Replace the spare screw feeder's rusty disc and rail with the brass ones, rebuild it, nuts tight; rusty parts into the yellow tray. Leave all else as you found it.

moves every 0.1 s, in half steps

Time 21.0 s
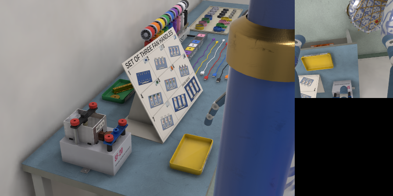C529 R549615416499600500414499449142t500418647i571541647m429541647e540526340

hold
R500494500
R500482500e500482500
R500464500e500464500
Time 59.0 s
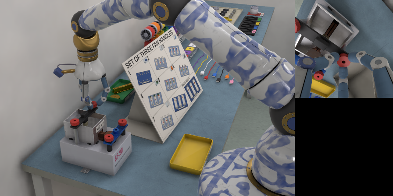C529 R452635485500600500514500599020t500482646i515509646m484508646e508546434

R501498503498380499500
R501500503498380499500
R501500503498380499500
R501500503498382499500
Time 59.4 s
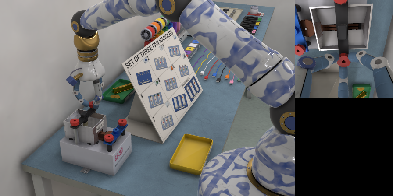C529 R452635485500600500434500575020t500482646i516508646m484508646e512545438

R501500503498382499500
R501500503498380499500
R501500503498380499500
R502500501499382502500
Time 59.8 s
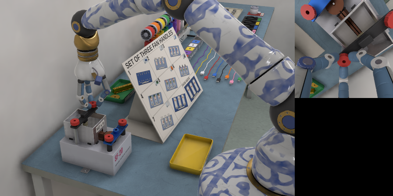C529 R452635485500600500400500500020t500482646i516508646m485508646e515545442

R502500501499382502500
R500500500498380499500
R499500502499380497500
R499500502500380500500
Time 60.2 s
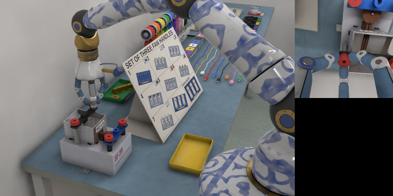C529 R452635485500600500435500424020t500483646i516509646m485509646e518546447

R502500501500380500500
R502500501500380500500
R500500500498382499500
R500500500498382499500
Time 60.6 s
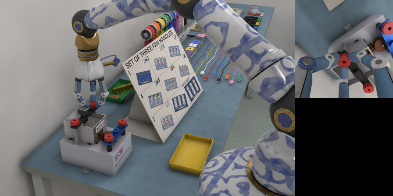C529 R452635485500600500515500401020t500483646i516509646m484509647e521547451

R500500500500380500500
R502500501500380500500
R502500501500388500500
R502498501500428500500
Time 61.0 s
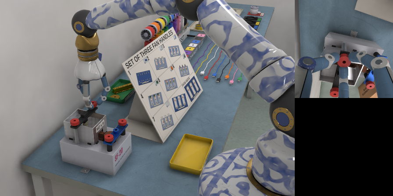C529 R452635485500600500577500436020t500483646i516509646m484509647e524549455

R502494501500472500500
hold
hold
Rt500511494i486492493m516494492
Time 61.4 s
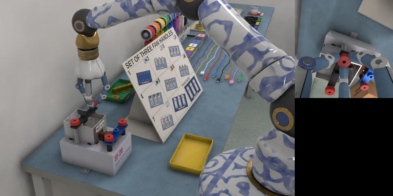C529 R452634485500600500585500447020t500483646i516509646m484509647e524550455

R500500500t500509496i489493495m514495494
R500498500t500508496i490494495m512495494
R507484499500506500500t500506497i491495496m510496495
R520470497500516500500i492496496
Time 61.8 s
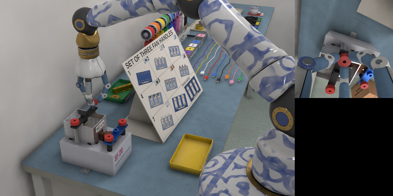C529 R453632485500600500583500444021t500482646i517509647m484510647e525549455

R550466491500532500500t500505498i492496497m508496496
R579474484500544500500i493497497
R601482482499552502500i492496497
R611490480498558499500i491496496
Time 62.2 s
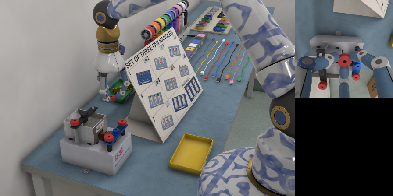C529 R470628482499600501561501421021t500482646i517509647m484510646e536535451

R613496479498560499500t500506497m509496496
R614498477498560499500i490495496
R616498478498560499500
R616498478498560499500i491496496m509495496
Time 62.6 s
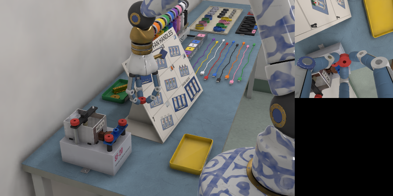C529 R490627478499600500527501404021t500483646i517510647m484510647e550522442

R612498481498560499500
R611498484499558497500
R604500492499554497500
R597500505498550499500
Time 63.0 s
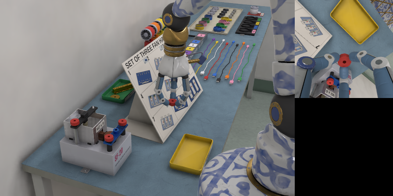C529 R516628475500600501482500402021t500483646i516510647m484509647e559514432

R589500525498548499500t500504499i493496497m508497497
R580498541499548497500i493497497m507497497
R568500559499548497500t500503499i494497498
R560500575501550498500
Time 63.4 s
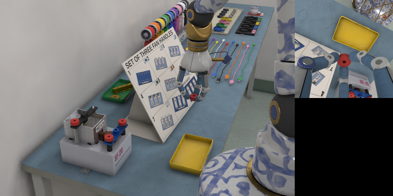C529 R531627485500600500449500414022t500482646i517510647m484510647e564513431

R551502591500554500500t500504498
R545500602500558500500
R542500607501558498500
R540500608501558498500i492496496
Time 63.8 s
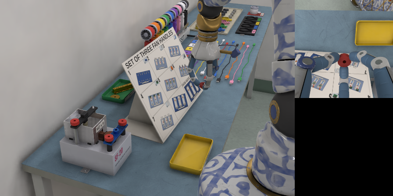C529 R541627506500600499419499442022t500482646i517510647m484510647e565519442

R540502608503560499500t500505498m508496497
R538502607503560499500i491496496m509496496
R535506603503556499500
R534514598503552499500
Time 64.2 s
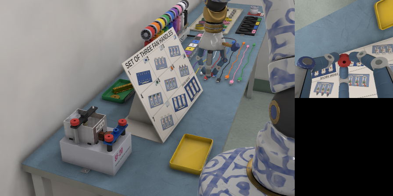C529 R549628528500600499402499480021t500482646i516510647m484509647e565529455

R530530584503550499500
R524542570503546499500
R517560552503544499500
R513574539503544499500
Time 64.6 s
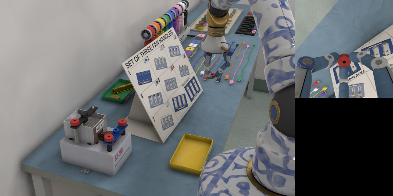C529 R554638541500600499401500514021t500482646i516510647m484509647e564542467

R507590524503550499500
R504602514503554499500
R500608504503554499500
R498604499502554501500
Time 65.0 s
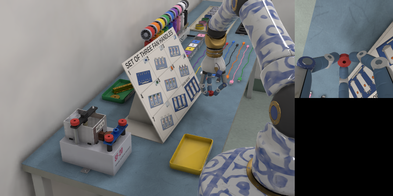C529 R554659544500600500413500550021t500482646i516510647m484509647e561555474

R499586497502544501500
R501562498502532501500
R500540500500516500500
R500524500500506500500t500503498i494497497m507498497
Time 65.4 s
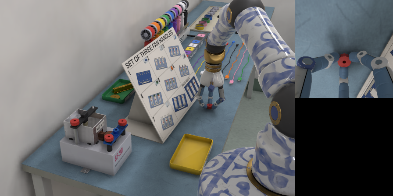C529 R554671544500600499425500566021t500482646i516510647m484509647e559564477

R498510499
hold
Rt500504499m508497497
R500502500i495497498m507498497
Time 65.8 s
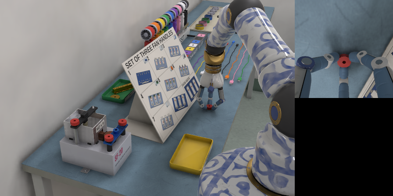C529 R554672544500600500425500567022t500482646i516510646m483509647e559564477

Rt500503499i496498498m506498498
Rt500501499i499499499m502499499
R500500500t500499499i500501500m499500500
Rt500499500i501501500m499501500
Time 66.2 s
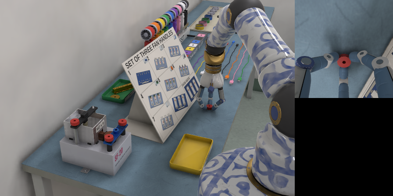C529 R554672544500600500425500566024t500481646i517510646m482510647e559564477

R500498500t500498500i502501500m498501500
R500484500t500497500i502501500m498502500
R500466500500504500500i502501500
R500446500500522500500t500498500i503501500m497502500
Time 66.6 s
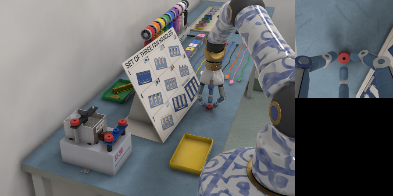C529 R554668544500600500427500568029t500478646i519511646m480511647e559562476

R500430500500544500500t500498501m498501500
R499416497501560498500
R495408493501568498500
R488412484500568500500t500499500
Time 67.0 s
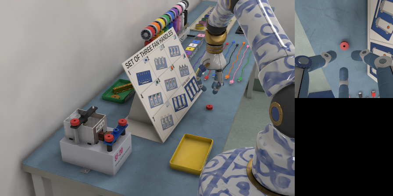C529 R554650543500600501463499593032t500476646i521512646m479512647e556552472

R482424474500562500500
R479438464500558500500
R473450454500556500500
R463464442500558500500
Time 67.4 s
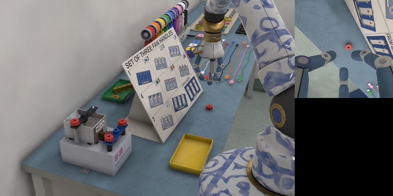C529 R549638535500600501504499600033t500476646i521512646m479512647e551541463

R455476432500564500500
R448486420498572499500
R442494410498580499500
R437498405500584500500
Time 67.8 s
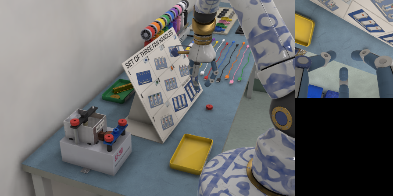C529 R537636517500600500555500584033t500476646i521512646m479512647e543531451

R433498405500586500500
R426498410500588500500
R420500416500588500500
R413500421500586500500
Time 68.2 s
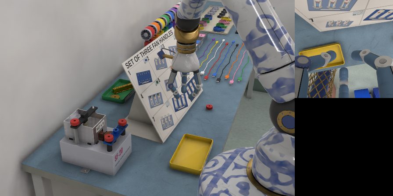C529 R522636499500600500593500536033t500476646i521512646m479512647e533525436

R409500428500586500500
R403500436500588500500
R399500443502588501500
R394500448502588501500
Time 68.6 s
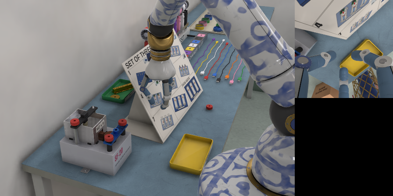C529 R501636486500600500597500474033t500476646i521512646m479512647e522526423

R394500448502586501500
R396504449501586503500
R401508451501582503500
R421516462499568502500
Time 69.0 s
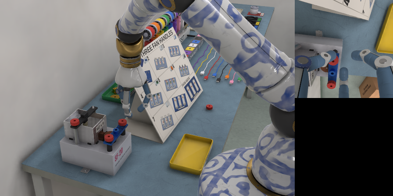C529 R480637475500600500566500425033t500476646i521512646m479512647e510533412

R446520473500552500500
R473514488500530500500
hold
R500500500
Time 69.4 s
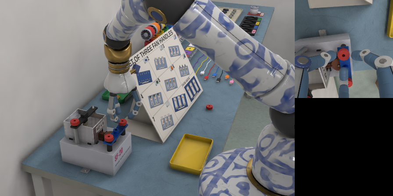C529 R475639473501600500551500414033t500476646i521512646m479512647e506537409

hold
R500502500
R502510501
R502520501
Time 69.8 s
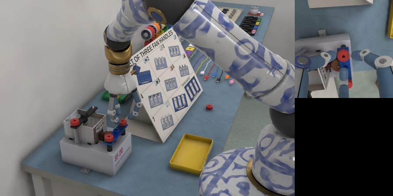C529 R475641473500600500551500414033t500476646i521512646m479512647e505538409

R502526501
R502524501
R502514501
R500504500
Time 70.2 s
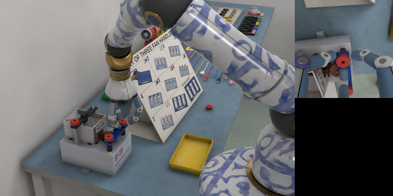C529 R475645473500600500551500414033t500476646i521512646m479512647e504540410

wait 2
Rt500504500i496498500m505497499
hold
R499500502t500504501m505497500
Rt500504500i496498500m504498500
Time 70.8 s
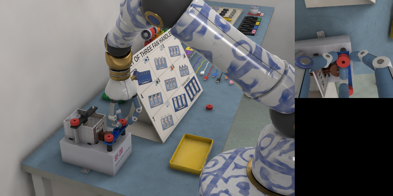C529 R475645473500600500551500414025t500479647i518510646m483510646e504540410

R500500500500498500500t500505500m499500500
R500498500500490500500t500503500i500500501
R500500500500450500500t500506497i493496496m509495496
R500500500500408500500t500511495i487492493m515492493
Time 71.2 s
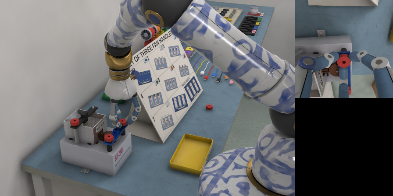C529 R475645473500600500563500422023t500481647i517510647m482509646e505539411

R501500498498384499500t500510495i488492493
R501498498498376499500t500511495i487491493m515493493
R500498500498376499500t500513494i485491492m516492492
R500500500498376499500t500514493i483490490m518490491e521486525
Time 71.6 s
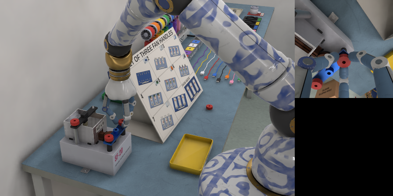C529 R475645473500600500600500497021t500482646i516509646m484509646e510535417

R500500500498376499500t500516492i481490488m519489489
R500498500498376499500
R502500501497376501500
R502500501498376499500i481489489
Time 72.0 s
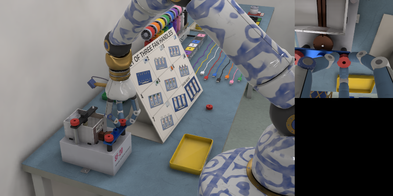C529 R475645473500600500565500576020t500482646i516509646m485509646e514532423

R500498500498376499500
R500500500498376499500
R500500500497376501500
R500500500498376499500
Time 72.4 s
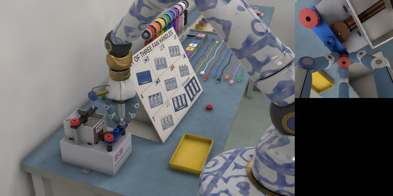C529 R475645473500600500493500600020t500482646i516509646m485509646e520531429

R500500500498376499500
R500500500498376499500
R500500500497376501500
R500500500497376501500
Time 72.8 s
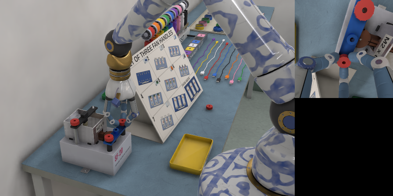C529 R475645473500600500412500547020t500482646i516509646m484509646e524530435

R500500500500376500500
R500500500500376500500
R500500500498376499500
R498500499498376499500
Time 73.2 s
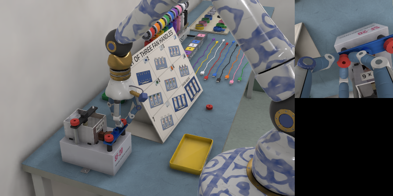C529 R475645473500600500408500461020t500482646i516509646m485509646e529531441

R498500499500378500500
R501500498500378500500
R501500498498376499500i481490489m518488488
R498500499498376499500
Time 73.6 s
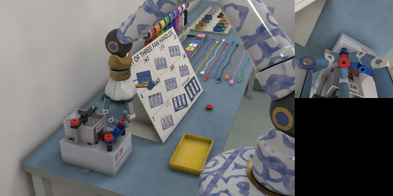C529 R476644473500600500472500404020t500482646i516509646m484509646e534532447

R498500499500376500500
R501500498499376502500
R501500498497376501500
R500500500500384500500
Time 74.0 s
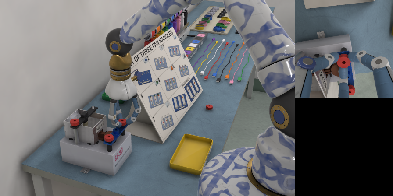C529 R476644473500600500557500418020t500482646i516509646m485508646e539535454

R498500499500426500500
R498498499500470500500
hold
hold
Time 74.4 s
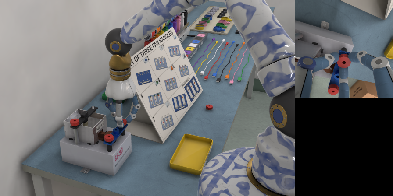C529 R476644473500600500581500442020t500482646i516509646m485508646e541537456

Rt500512494i486492492m514491492
Rt500504498i495497498m505497498
Rt500499500i501500500m499500500
R501500498500510500500t500499500i501501500m499500500
R501500498500550500500t500498500i501501500m498500500
R500500500500590500500t500498500i501501500m498501500
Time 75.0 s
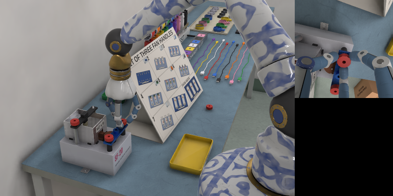C529 R476644473500600500572500431024t500480647i518510646m483509646e540536455

R500500500500612500500
R500500500500618500500
R500500500500618500500t500499500
R500498500500618500500
